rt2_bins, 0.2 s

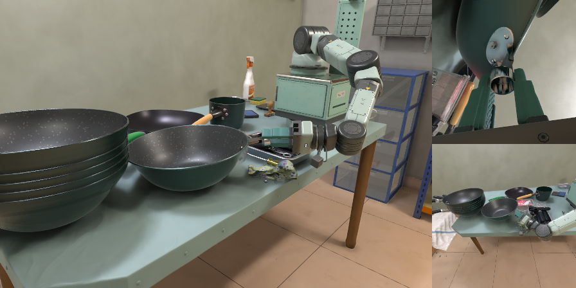R 585 187 829, 56 -82 -7, 54 30 79, 26. Camera 1301 689 1110, -67 -66 -33, -70 71 2

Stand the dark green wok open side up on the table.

0 129 124 116 121 121 131 255
